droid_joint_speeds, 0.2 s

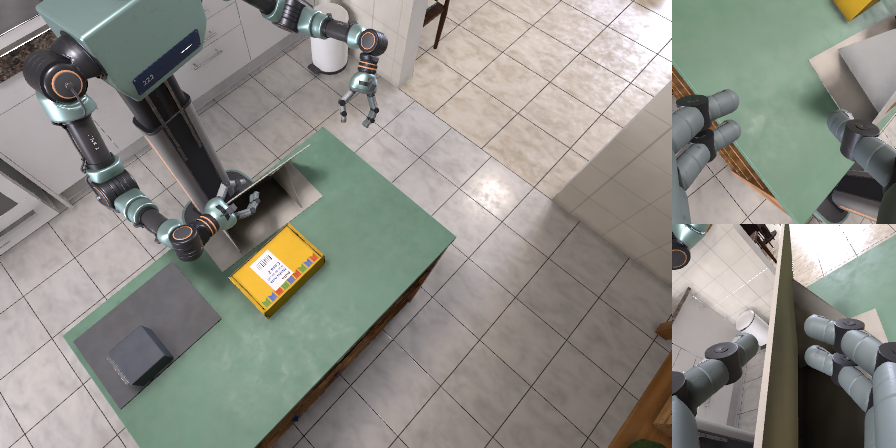R joints 10 16 96 90 -98 49, 449 -105 243, -8 95 -31, 83 -11 -55, 31, tips 0 -26 145, 12 22 146, -12 22 146. L joints 13 39 87 82 -85 47, 523 314 188, 23 -67 -71, -73 -60 33, 59, tips 0 39 146, 12 -38 146, -12 -38 147. Torso joints 887. Base. Camera 995 -388 1251, -26 32 -91, 80 61 -1

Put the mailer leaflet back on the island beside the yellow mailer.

[0.01, 0.02, 0.00, 0.03, 0.00, 0.01, 0.73, 0.000, 0.000, 0.000, 0.000, 0.000, 0.000, 0.000, 0.000, 0.000, 0.00, 0.00, 0.00, 0.00, 0.00, 0.00, 0.53, 0.000, 0.000, 0.000, 0.000, 0.000, 0.000, 0.000, 0.000, 0.000, 0.000, 0.000, 0.000, 0.00]
